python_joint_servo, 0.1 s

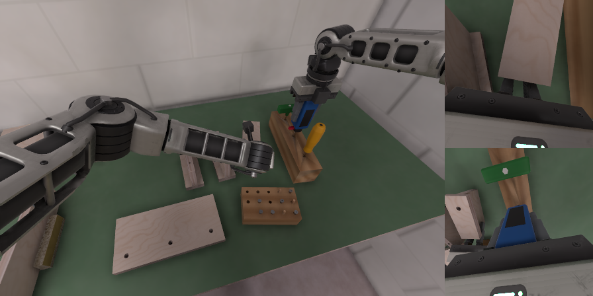R joints 93 33 -108 65 -80 77 22, 563 -239 158, 0 1 -100, 15 -99 -1, 42. L joints 73 -3 -112 77 -141 66 97, 487 -84 37, 57 -5 -82, -9 -100 0, 17. Torso joints 467. Base. Head 0 50. Camera 118 0 536, 64 1 -77, 1 -100 0
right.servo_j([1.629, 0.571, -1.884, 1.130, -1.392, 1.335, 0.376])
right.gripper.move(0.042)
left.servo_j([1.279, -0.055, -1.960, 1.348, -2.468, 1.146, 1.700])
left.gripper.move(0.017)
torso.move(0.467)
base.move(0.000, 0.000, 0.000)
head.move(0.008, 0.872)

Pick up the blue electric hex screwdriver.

right.servo_j([1.703, 0.575, -1.901, 1.143, -1.350, 1.379, 0.374])
right.gripper.move(0.032)
left.servo_j([1.278, -0.055, -1.960, 1.347, -2.469, 1.144, 1.700])
left.gripper.move(0.000)
head.move(0.010, 0.872)
